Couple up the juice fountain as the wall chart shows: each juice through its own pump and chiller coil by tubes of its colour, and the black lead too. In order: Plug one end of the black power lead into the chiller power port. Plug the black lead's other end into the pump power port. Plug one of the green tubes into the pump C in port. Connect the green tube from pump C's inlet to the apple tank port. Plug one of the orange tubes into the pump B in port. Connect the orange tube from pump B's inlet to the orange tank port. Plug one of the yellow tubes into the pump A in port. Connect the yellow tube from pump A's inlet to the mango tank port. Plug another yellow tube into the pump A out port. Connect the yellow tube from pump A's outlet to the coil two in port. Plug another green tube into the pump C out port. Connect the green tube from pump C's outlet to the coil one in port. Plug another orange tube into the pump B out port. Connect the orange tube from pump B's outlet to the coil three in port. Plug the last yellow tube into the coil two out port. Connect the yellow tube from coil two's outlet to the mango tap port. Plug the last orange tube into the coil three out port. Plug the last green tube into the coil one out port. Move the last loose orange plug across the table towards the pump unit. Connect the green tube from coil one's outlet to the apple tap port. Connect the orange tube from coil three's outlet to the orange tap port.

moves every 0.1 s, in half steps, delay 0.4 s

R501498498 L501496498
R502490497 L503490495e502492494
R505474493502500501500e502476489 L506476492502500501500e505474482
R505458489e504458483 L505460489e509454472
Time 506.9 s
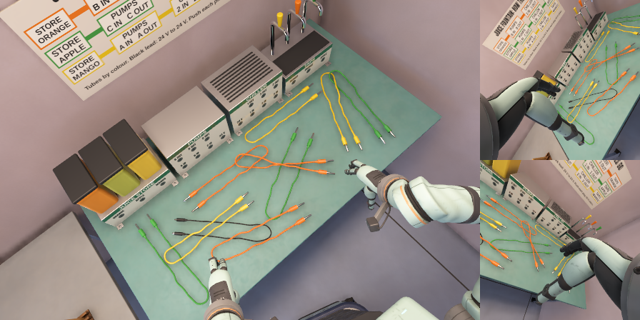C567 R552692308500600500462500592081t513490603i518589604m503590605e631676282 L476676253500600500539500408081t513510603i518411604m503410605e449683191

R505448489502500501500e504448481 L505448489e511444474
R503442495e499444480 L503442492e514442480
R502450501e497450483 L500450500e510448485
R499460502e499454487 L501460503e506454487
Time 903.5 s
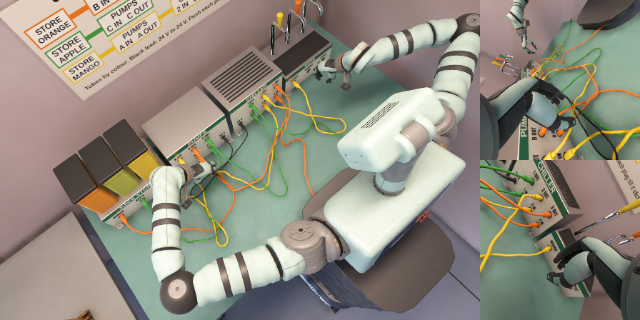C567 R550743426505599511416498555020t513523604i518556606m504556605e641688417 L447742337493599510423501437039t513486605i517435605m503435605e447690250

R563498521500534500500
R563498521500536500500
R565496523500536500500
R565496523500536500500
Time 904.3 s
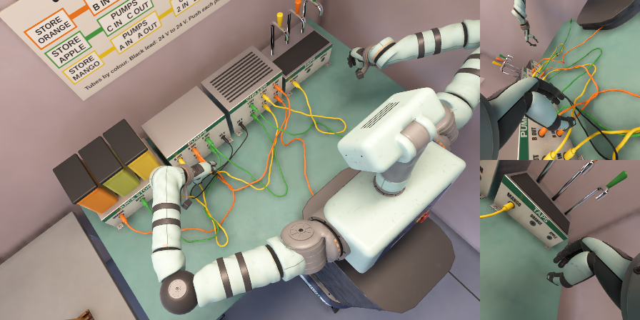C567 R578743436509599506458498591020t513523604i518556606m504556605e657679404 L447742337493599510423501437039t513486605i517435605m503435605e447690250

R551532517502528501500
R537562512500520500500
R519578505500510500500
R507578501
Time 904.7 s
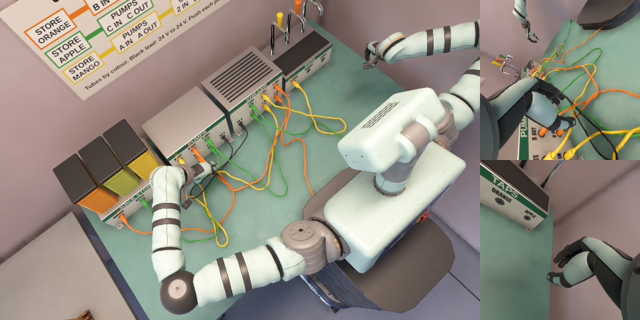C567 R594743442510599502489499599020t513523604i518556606m504556605e661676399 L447742337493599510423501437039t513486605i517435605m503435605e447690250

R503558497
R500534497
R500514497
hold
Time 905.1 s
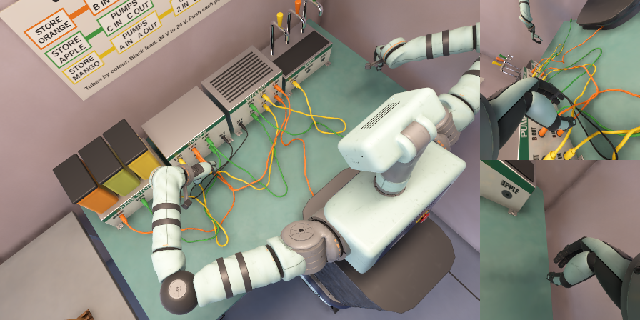C567 R602756445510600500504499600020t513523604i518556606m504556605e660678400 L447742337493599510423501437039t513486605i517435605m503435605e447690250

R501498498
hold
hold
B495503500
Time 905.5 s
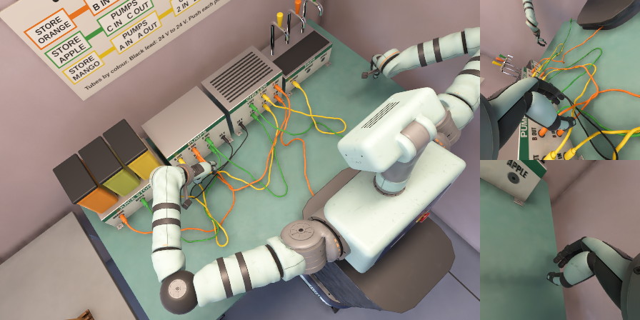C567 R602765445510600501504499600020t513523604i518556606m504556605e659682404 L447742337493599510423501437039t513486605i517435605m503435605e447690250

B485507500
B475511500
B465516500
B457520500
B451522500
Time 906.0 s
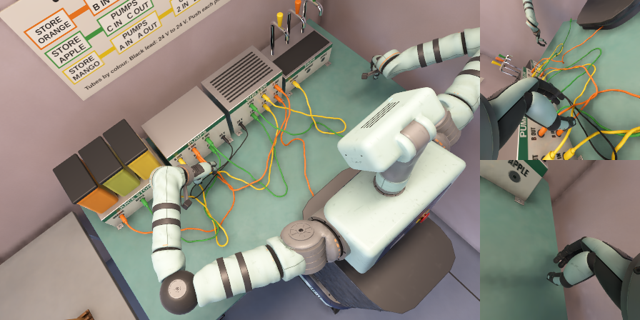C567 R603766444510600500504499600020t513523604i518556606m504556605e659682403 L447742336493599510423501437039t513486605i517435605m503435605e447690249

B446524501
B443526501
B442526500
B444525500
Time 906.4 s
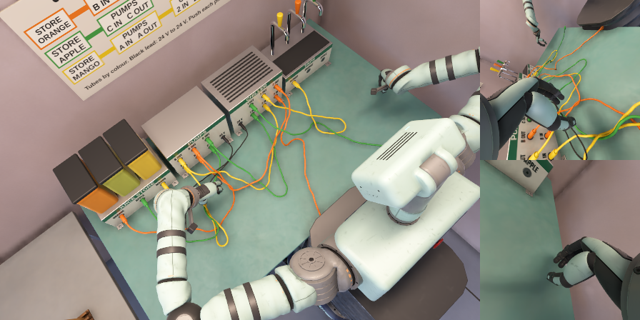C567 R608765426510600501504499600020t513523604i518556606m504556605e663682387 L453741317493599510423501437039t513486605i517435605m503435605e452690233

B447524500
B452522500
B459519500
B467515500
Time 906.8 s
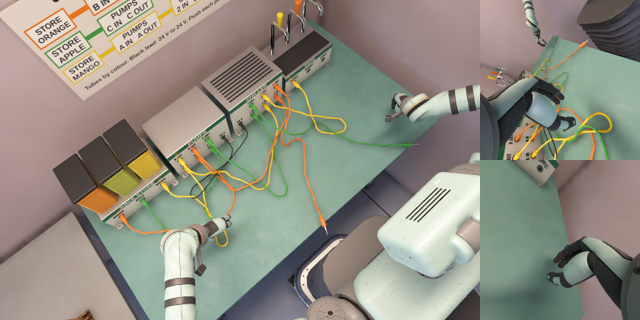C567 R615765399510600501504499600020t513523604i518556606m504556605e670682361 L460741290493599510423501436039t513486605i517435605m503435605e459690207

B477510501
B487506501
R499502504
hold
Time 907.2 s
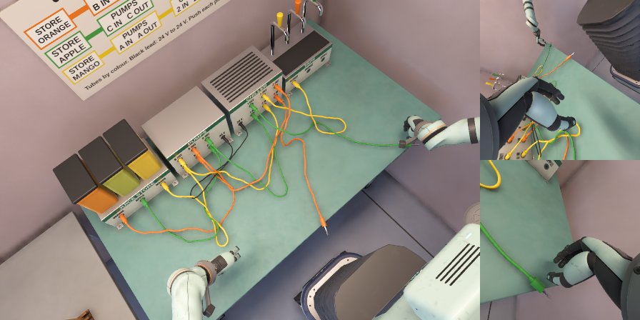C567 R621765377510600501504499600020t513523604i518556606m504556605e677682338 L466741268493599511423501436039t513486605i517435605m503435605e465690184

hold
hold
hold
hold
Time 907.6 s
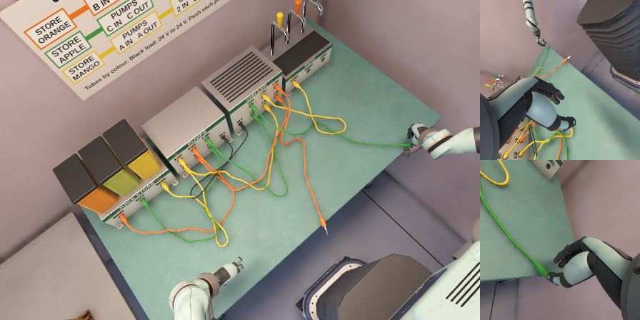C567 R622765372510600501504499600020t513523604i518556606m504556605e678682331 L467742263493599510423501436039t513486605i517435605m503435605e467690176

hold
hold
L510500503500502500500t500495500i500505500m500505500
L524504509500504500500
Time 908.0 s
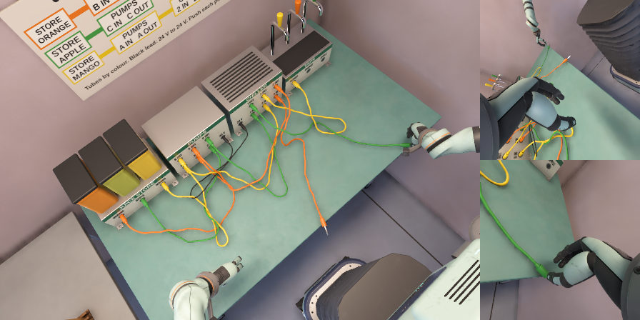C567 R622765372510600501504499600020t513523604i518556606m504556605e678682331 L467741263493599510423501436039t513486605i517435605m503435605e467690176

L542510522500506500500i500505500m500505500
L560516532500508500500t499496500i500505500m500505500
L572520539500512500500t499496500i500505500m500505500
L580522544500514500500t500496500
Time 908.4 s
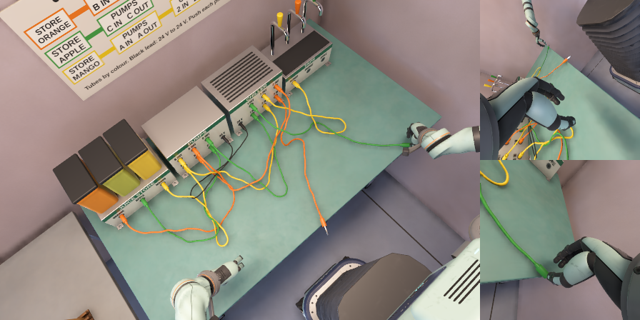C567 R622765373510600501504499600020t513523604i518556606m504556605e678682331 L468742264493599510422501437034t513484605i517437605m503437605e467690177

L583524544500514500500t500497499
L583524544501512498500t501491498i500506499m500504499
L582522545501512498500t500498500i500502500m500501500e492524569
L582522545500514500500t500494499i500504499m500502499
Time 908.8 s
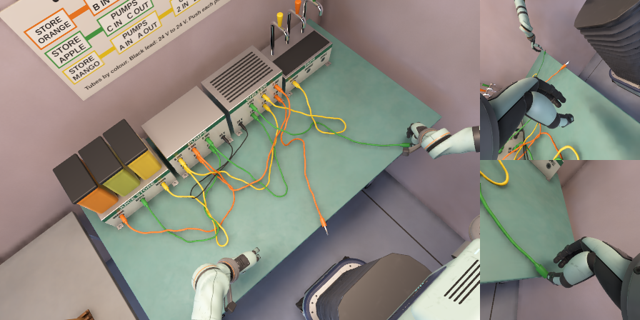C567 R622765373510600501504499600020t513523604i518556606m504556605e678682331 L482747272494599510418501443023t512479605i517444605m503443605e464694184

L585524545500514500500t499503501i500497500m500498500
L583524544500512500500
L582522543501512498500t500504501
L582522545501514498500
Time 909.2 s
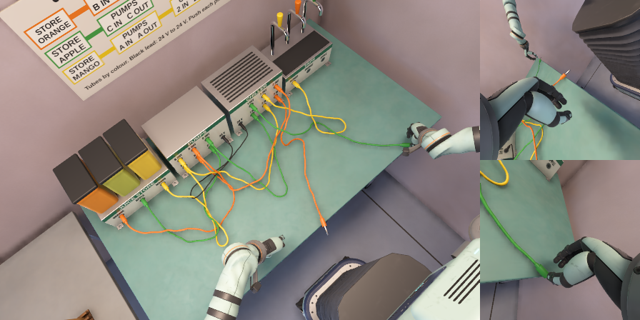C567 R622765372510600501504499600020t513523604i518556606m504556605e678682331 L501753283495599510412501452015t513474604i517448605m503446605e462701198

L582524545500514500500
L580524544500512500500
L574522539501512498500
L564518533501510498500
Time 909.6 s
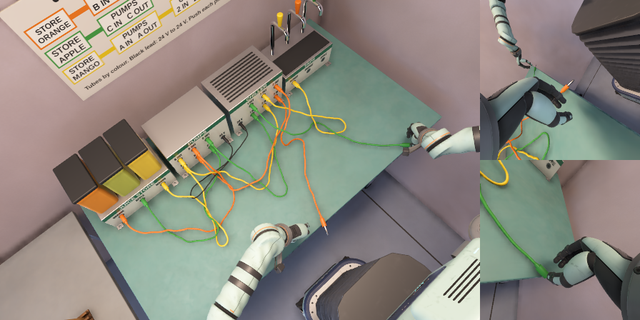C567 R622765373510600501504499600020t513523604i518556606m504556605e678682331 L519759293497599510408501461019t513476604i517445605m503445605e463707216

L543514523502506501500
L524510512502504501500
L510504503
L503500500501500498500
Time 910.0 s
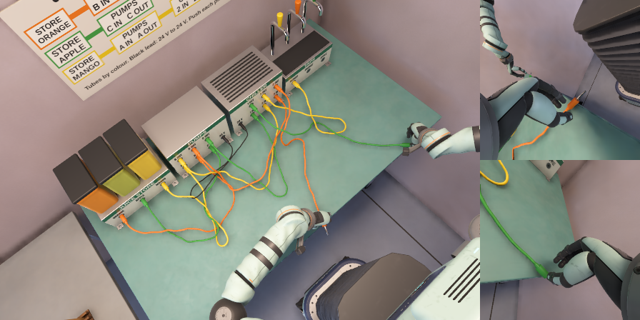C567 R622765373510600501504499600020t513523604i518556606m504556605e678682331 L537764303498600509404501471019t513476605i517445605m503444605e470714235

hold
hold
hold
hold
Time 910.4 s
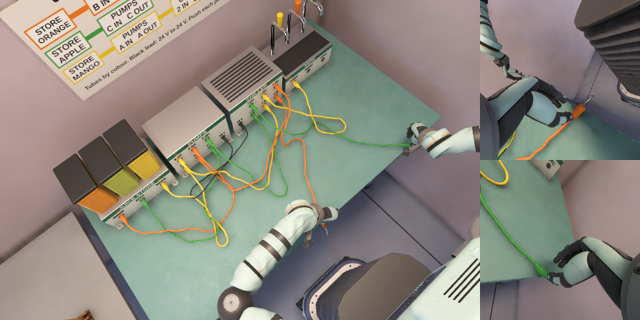C567 R622765373510600501504499600020t513523604i518556606m504556605e678682331 L542767306498600509404500473019t513476605i517445605m503444605e474716242

L498496496
L497496495
hold
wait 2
L500508497
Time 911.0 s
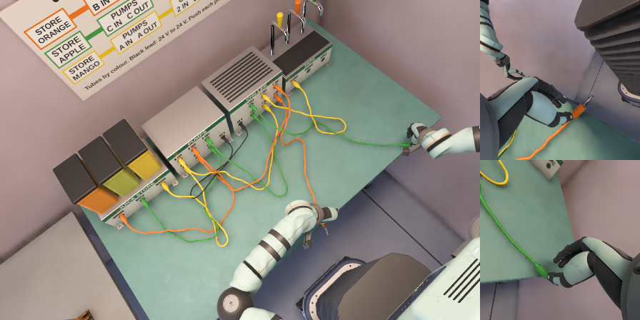C567 R622765373510600501504499600020t513523604i518556606m504556605e678682331 L541767306498600510404501473019t513476605i517445605m503444605e474716241

L501518498
L501528498
L500534497
L501526496
L501516498
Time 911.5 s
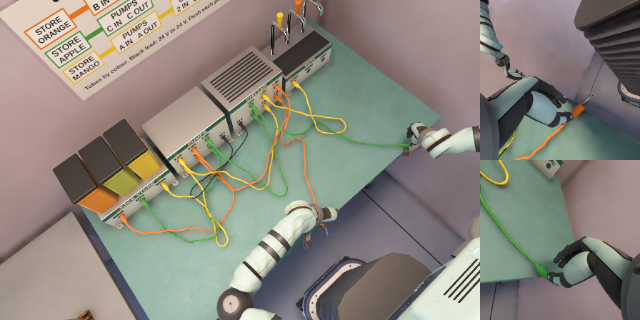C567 R622765373510600501504499600020t513523604i518556606m504556605e678682331 L541768306498600510404501473019t513476605i517445605m503444605e474717241

hold
L500500497
hold
hold
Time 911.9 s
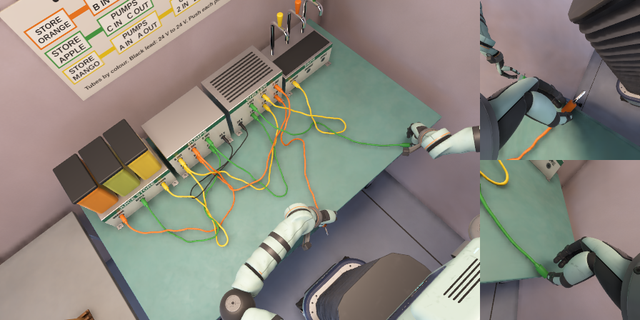C567 R622765373510600501504499600020t513523604i518556606m504556605e678682331 L541774306498600510404501473019t513476605i517445605m503444605e475721241

Lt500497500i500501500m500502500
Lt500494500i500504500m500505500
hold
Lt500494500i500504500m500505500
Lt500499499i500504500m501500500
Lt501495498i500501499m500501499
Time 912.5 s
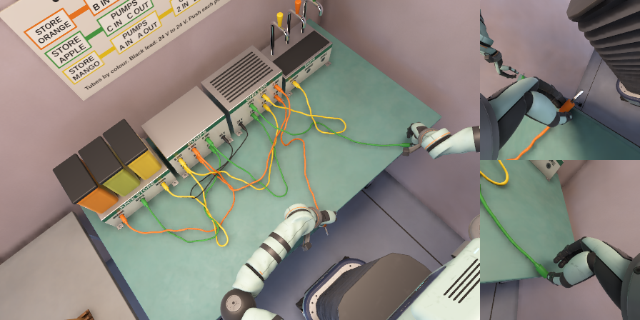C567 R622765373510600501504499600020t513523604i518556606m504556605e678682331 L541775306498600510404501473018t512476605i517445605m503445605e476722241

Lt502487496i500505498m500503498
Lt502480493i500509496m500506497
Lt502480493i500511496
Lt502482493m501506498
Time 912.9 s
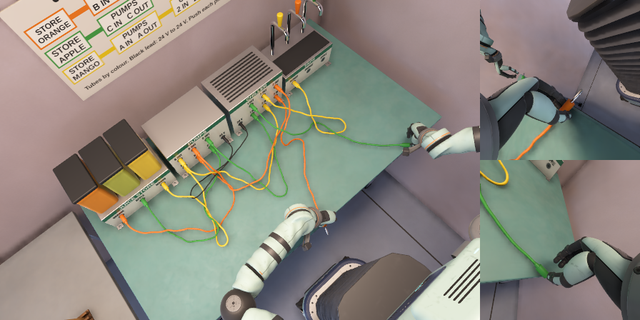C567 R622765373510600501504499600020t513523604i518556606m504556605e678682331 L541775306498600510404501473013t512474605i517449605m503448605e475722241

hold
hold
L501496498
L498486499
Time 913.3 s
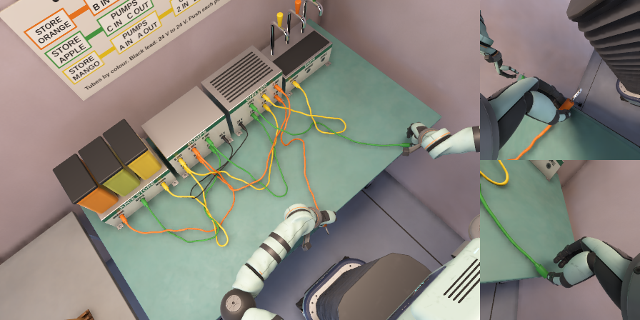C567 R622765373510600501504499600020t513523604i518556606m504556605e678682331 L541776306498600510404501473010t513471604i518449605m503449605e476722241

L496476499500504500500
L487472503500516500500
L476476506500526500500
L469486508500532500500
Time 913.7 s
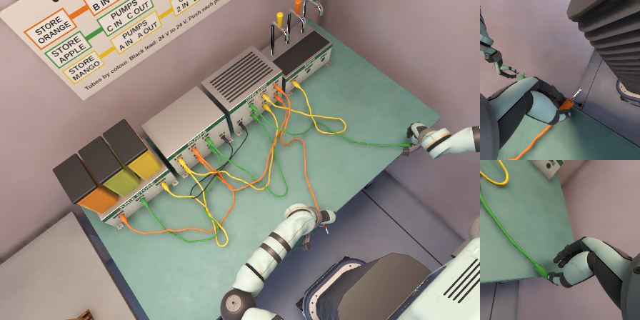C567 R622765373510600501504499600020t513523604i518556606m504556605e678682331 L541775306498600510404501473010t513471604i518449605m504448605e476722241

L468492510500534500500
L467496509500534500500
L467498509500534500500
L468498510500534500500
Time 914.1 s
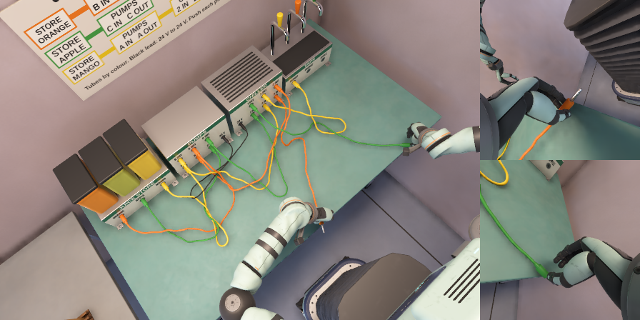C567 R622765373510600501504499600020t513523604i518556606m504556605e678682331 L538770307500600510401501487010t513471604i518449605m504448605e475719241

L468496510502536501500
L467496509502536501500
L468498510499534502500
L468498510499534502500m500507497e524484531
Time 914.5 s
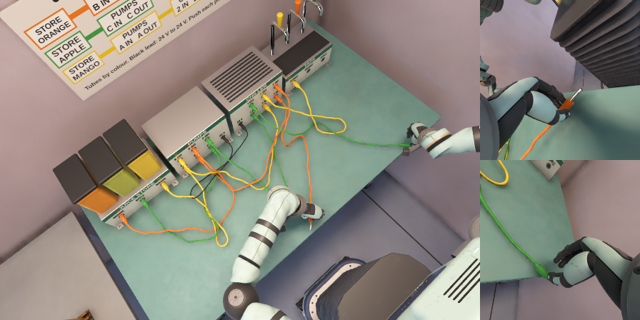C567 R622765373510600501504499600020t513523604i518556606m504556605e678682331 L530770310503600509401502514010t513471604i518449605m504448605e477720245

L467498509502534501500e524484531
L468496510502534501500
L468498510500534503500
L467498509500534503500
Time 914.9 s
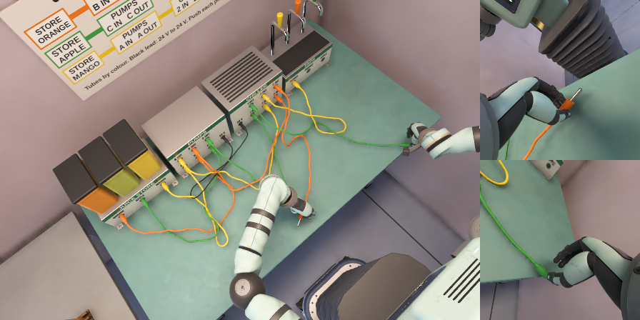C567 R622765373510600501504499600020t513523604i518556606m504556605e678682331 L523770312506599508409502541010t513471604i518449605m504448605e482718251

L467498509502534501500
L467496509500534503500
L469500508500534503500
L476512506500528503500
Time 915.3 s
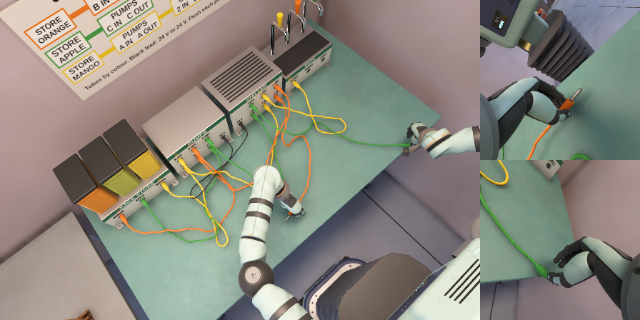C567 R622765373510600501504499600020t513523604i518556606m504556605e678682331 L516770314508599507421501561010t513471604i518449605m504449605e488716257

L483522504499518502500
L490522502500510503500
L497516497t503483494
L501508496
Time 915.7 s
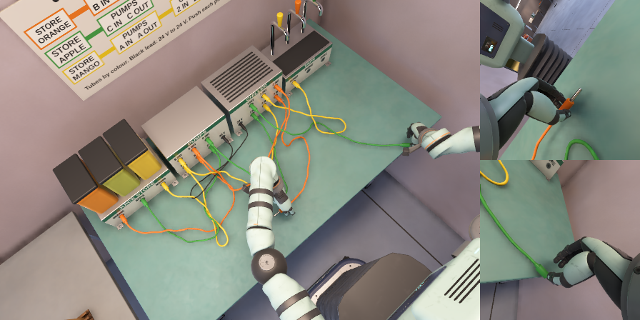C567 R622765373510600501504499600020t513523604i518556606m504556605e678682331 L509770317509599505440501580010t513471604i518449605m504449605e496714264

hold
L500498497
hold
Lt502487496i499508497m500505498
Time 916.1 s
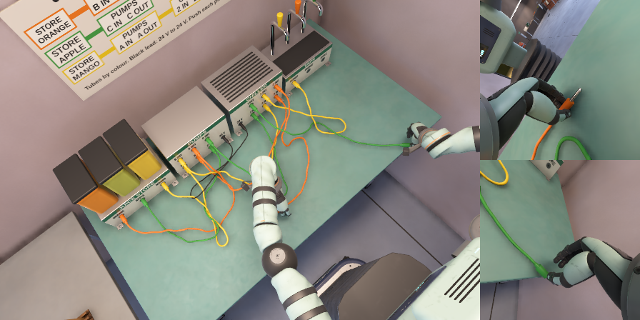C567 R622765373510600501504499600020t513523604i518556606m504556605e678682331 L507775318509600504448501585010t513471604i518449605m504449605e503716268

Lt500496499i500503499m500502499
Lt500501500i500499500m500499500
Lt500501500i500499500
Lt500502500i500498500m500498500
Lt500503500i500498500m500498500
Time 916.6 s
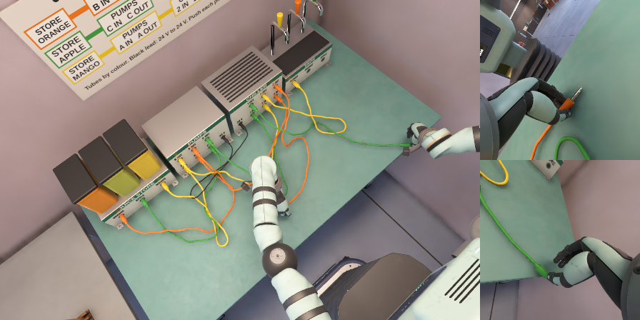C567 R622765373510600501504499600020t513523604i518556606m504556605e678682331 L507776318509600504447501585010t513471604i518449605m504449605e503716268

Lt500507500i500494500m500494500
Lt500515500i500487500m500489500
Lt500517500i499484500
Lt500515499i499486500
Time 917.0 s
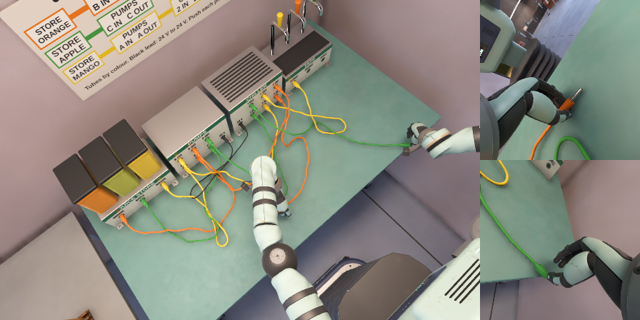C567 R622765373510600501504499600020t513523604i518556606m504556605e678682331 L507775318508600505447501585013t513473604i518447605m504447605e503716268

Lt500510499i499491499
Lt500503500i499495500
Lt500496500i500501500
Lt500494501i500507501
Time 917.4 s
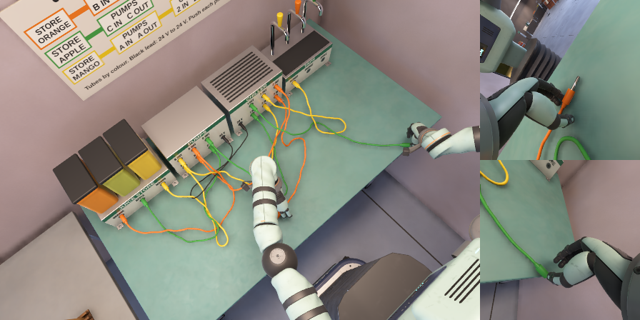C567 R622765373510600501504499600020t513523604i518556606m504556605e678682331 L507776318508600504447501585035t513484604i518435605m504437605e503716268

Lt500494500i501508500
Li500502500
Lt500491499i500505500m500503500
Lt501484498i500509499m500505499
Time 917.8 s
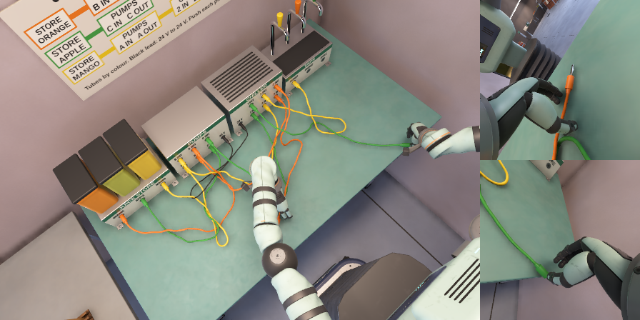C567 R622765373510600501504499600020t513523604i518556606m504556605e678682331 L507776318509600504447501585048t513492604i517427605m504435605e503716268

Lt501483497i500511499m500505499
Lt499506501i500499500m500497500
hold
hold
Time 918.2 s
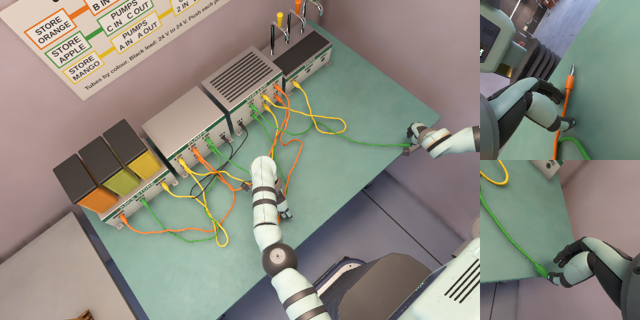C567 R622765373510600501504499600020t513523604i518556606m504556605e678682331 L507776318508600504447501585040t513486604i518433605m504435605e503716268

Li500496501
Lt500503500i500497501
hold
hold
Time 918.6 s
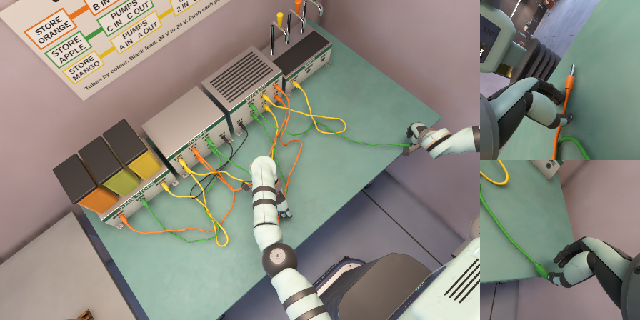C567 R622765373510600501504499600020t513523604i518556606m504556605e678682331 L507776318509600504447501585031t513481604i518438605m504437605e503716268

hold
L501488496
L501474496
L500456497i500501499
L500446497e487498494
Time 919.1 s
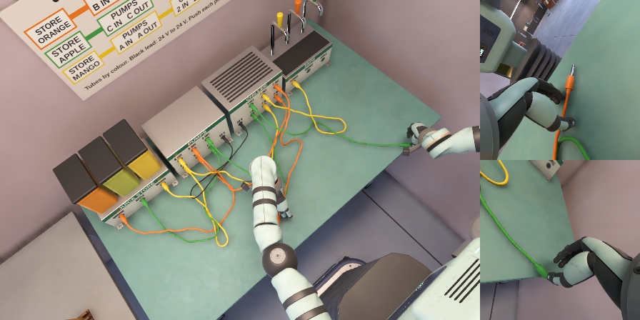C567 R622765373510600501504499600020t513523604i518556606m504556605e678682331 L507775318509600504447501585039t512486604i517435606m504435605e503716268

L500462497e495510496
L496486499501498498500
L498494499
hold
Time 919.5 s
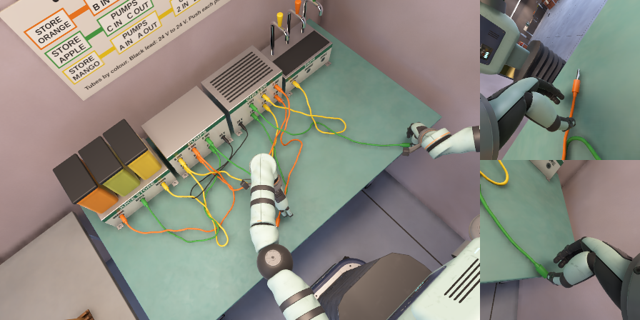C567 R622765373510600501504499600020t513523604i518556606m504556605e678682331 L507770318508600505447501585040t512487604i518434606m504435605e500714267

hold
hold
hold
R497508500
R495520503
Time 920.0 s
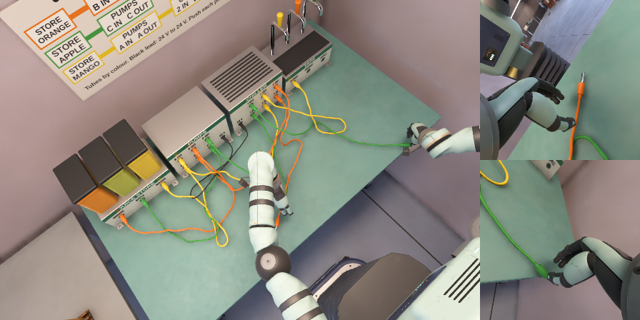C567 R622765373510600501504499600020t513523604i518556606m504556605e678682331 L507765318509599505447501585039t512487604i518435605m504435605e499715266

R493532505
R495540503
R497534500
R498520499
R500508497
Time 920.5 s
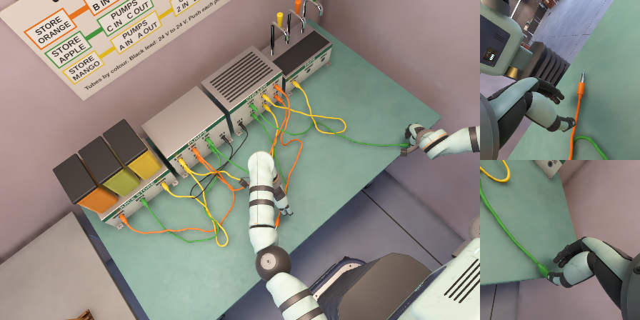C567 R622768373510600501504499600020t513523604i518556606m504556605e677684333 L507765318509599505447501585039t512487604i518435605m504435605e499715266

hold
Ri500500499
hold
Rt499502500i500496500m500498500 L500496497
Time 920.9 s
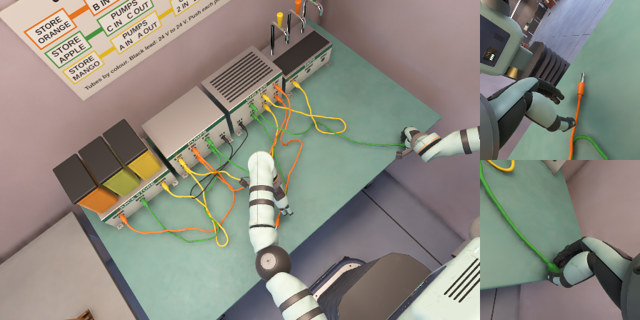C567 R621775374510600501504499600020t513523604i518555606m504556605e675689336 L507765318509599505447501585039t512487604i518435605m504435605e499715266

Rt500504500m500495500 L496494492500496500500
Ri500496500 L492492485500488500500
Rt500504500i500494500m500495500 L482488475500478500500
Rt500499500i500494500m500497500 L474484465500472500500
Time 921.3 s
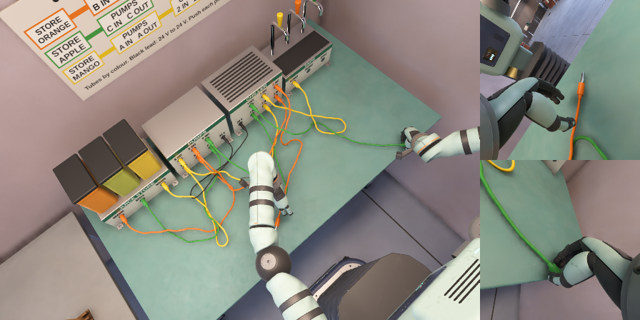C567 R621775374510600501504499600020t513523604i518556605m504555605e675689336 L507765318509599505447501585039t512487604i518435605m504435605e499715266

Ri500493500m499500500 L472482461500468500500
R501500496i500491499 L472482458500466497500
R501490496i500490499 L472480458500464497500
R501476496498498499500t500505499i499494498m500498499 L472480458498464499500
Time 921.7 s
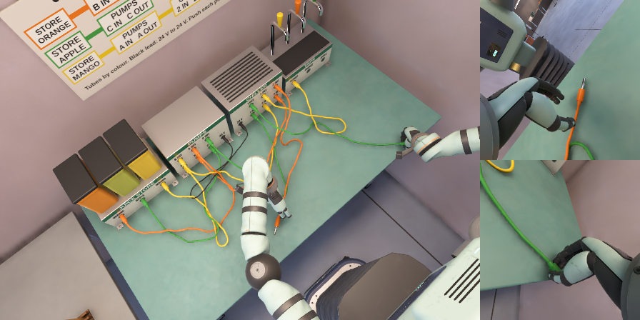C567 R621775375510600501504498600014t513526604i518553606m504551605e675689336 L504764315508600506439500579039t512487604i518435605m504435605e492715261

R498462499498488499500t501514496i499493496m501495498 L472480458500466500500
R496458502500476500500t502521493i499489494m501493497 L472482458501466498500
R495472503500468500500t503521493i499488494 L471482460500466497500
R495488503500466500500i499486494 L471482460498466499500
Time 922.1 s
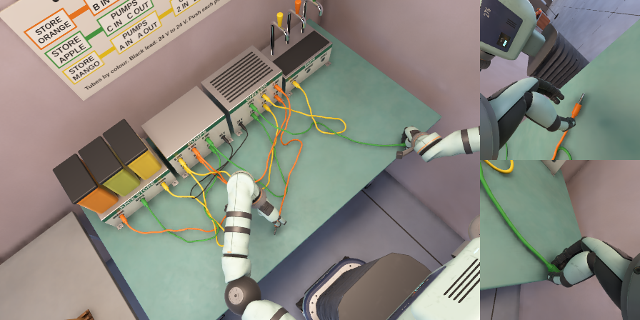C567 R621774374510600501504499600013t513523605i518547607m503551605e676688336 L497760305506599508419500558039t512487604i518435605m504435605e479717248

R495494506500464500500m500494498 L472482461500466500500
R495494506500464500500 L472480461501466498500
R496494505500464500500 L472482458500466497500
R496494505500464500500 L472482458498466499500
